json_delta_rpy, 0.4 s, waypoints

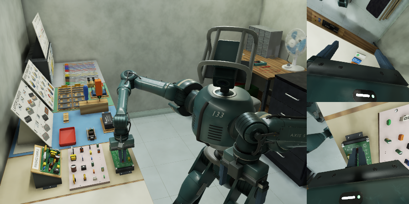R 387 -264 49, 1 1 -100, 96 -29 0, 6. L 350 366 316, 0 0 -100, 0 100 0, 110. Base. Camera 869 710 865, -51 -75 -43, -83 56 0

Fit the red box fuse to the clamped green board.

{"right": {"position": {"x": 0.0, "y": 0.0, "z": -6.0}, "rotation": {"roll": -0.4, "pitch": 0.1, "yaw": 0.4}, "grip": 0.00}, "left": {"position": {"x": -0.1, "y": -0.1, "z": 0.2}}, "base": {"forward": 0.2, "left": 0.0, "turn_left": 0.0}}
